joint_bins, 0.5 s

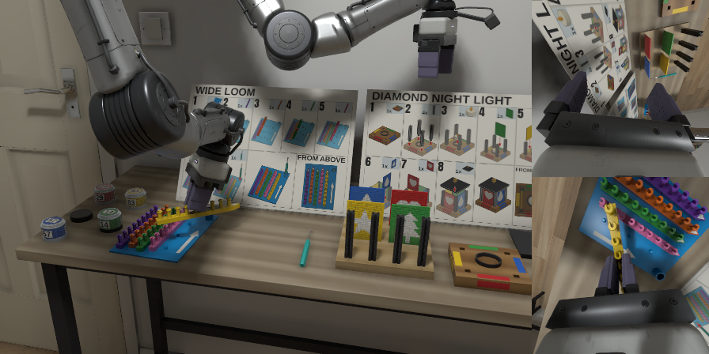R joints 23 10 -99 91 38 -92 51, 116 2 882, -27 -25 -93, -68 73 1, 10. L joints 34 -13 25 90 -21 -114 140, 555 277 1130, 4 -8 -100, -27 -96 6, 94. Torso joints 705. Base. Camera 552 -832 1300, -30 88 -36, 95 32 -1

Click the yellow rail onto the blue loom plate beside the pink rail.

144 107 66 132 111 117 53 0 128 128 128 128 128 128 128 255 128 128 128 128
